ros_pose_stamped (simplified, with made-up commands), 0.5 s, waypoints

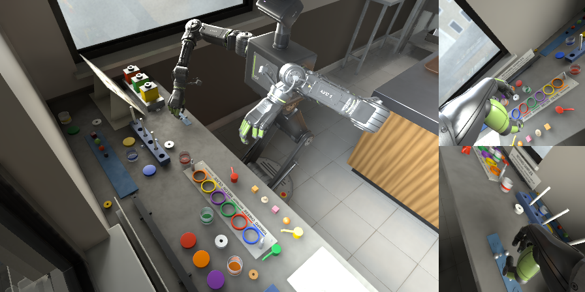R 434 -242 29, -1 1 -100, 76 65 0, 13, tips 18 27 107, 18 67 108, 6 43 74, -10 40 66, -21 39 59. L 425 328 347, -1 0 -100, -100 0 1, 58, tips 15 -11 124, 24 -83 125, 7 -83 125, -10 -40 66, -22 -39 60. Base. Camera 872 785 962, -38 -57 -73, -83 55 1
right_pose: {position: {x: 0.4343, y: -0.2415, z: 0.0294}, orientation: {x: -0.421, y: -0.907, z: -0.002, w: 0.004}}
right_gripper: {position: 0.0131}
right_thumb: {thumb_x: 0.0177, thumb_y: 0.0271, thumb_z: 0.1067}
right_index: {index_x: 0.0175, index_y: 0.0672, index_z: 0.1078}
right_middle: {middle_x: 0.0063, middle_y: 0.0431, middle_z: 0.0741}
right_ring: {ring_x: -0.0098, ring_y: 0.0403, ring_z: 0.0659}
right_little: {little_x: -0.0210, little_y: 0.0390, little_z: 0.0595}
left_pose: {position: {x: 0.4248, y: 0.3279, z: 0.3475}, orientation: {x: 0.707, y: -0.707, z: -0.005, w: 0.003}}
left_gripper: {position: 0.0576}
left_thumb: {thumb_x: 0.0147, thumb_y: -0.0106, thumb_z: 0.1243}
left_index: {index_x: 0.0241, index_y: -0.0832, index_z: 0.1252}
left_middle: {middle_x: 0.0067, middle_y: -0.0831, middle_z: 0.1253}
left_ring: {ring_x: -0.0097, ring_y: -0.0401, ring_z: 0.0658}
left_little: {little_x: -0.0216, little_y: -0.0388, little_z: 0.0596}
base: {forward: 0.0000, left: 0.0000, turn_left: 0.000}

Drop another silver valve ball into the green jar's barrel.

right_pose: {position: {x: 0.4363, y: -0.2410, z: 0.0030}, orientation: {x: -0.421, y: -0.907, z: 0.000, w: -0.002}}
right_gripper: {position: 0.0057}
right_thumb: {thumb_x: 0.0177, thumb_y: 0.0321, thumb_z: 0.1067}
right_index: {index_x: 0.0185, index_y: 0.0612, index_z: 0.1078}
right_middle: {middle_x: 0.0063, middle_y: 0.0436, middle_z: 0.0736}
right_ring: {ring_x: -0.0098, ring_y: 0.0402, ring_z: 0.0658}
right_little: {little_x: -0.0206, little_y: 0.0390, little_z: 0.0596}
left_gripper: {position: 0.0578}
left_thumb: {thumb_x: 0.0148, thumb_y: -0.0112, thumb_z: 0.1245}
left_index: {index_x: 0.0241, index_y: -0.0834, index_z: 0.1252}
left_middle: {middle_x: 0.0066, middle_y: -0.0825, middle_z: 0.1253}
left_ring: {ring_x: -0.0098, ring_y: -0.0400, ring_z: 0.0658}
left_little: {little_x: -0.0214, little_y: -0.0388, little_z: 0.0596}
base: {forward: 0.0002, left: -0.0001, turn_left: 0.000}
